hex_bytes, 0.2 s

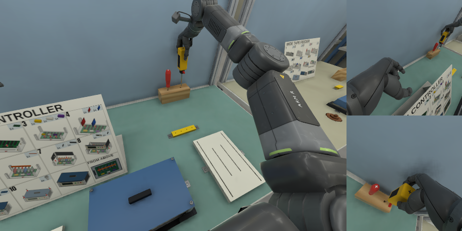R 56 236 676, 0 100 0, -39 0 92, 37, tips 15 21 124, 24 73 126, 6 73 125, -10 42 56, -22 42 51. L -489 194 279, 64 77 3, 5 0 -100, 30, tips 15 -15 124, 15 -78 126, 6 -44 74, -10 -40 66, -22 -38 59. Base. Camera 499, 2 71 71, 100 -3 0

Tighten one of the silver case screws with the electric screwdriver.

86F74170C800800800C6A8008008008008008008008008007FE8117F98008008007FC8007FE800800800AEF800800800800800800800800800800800800800800800800800800
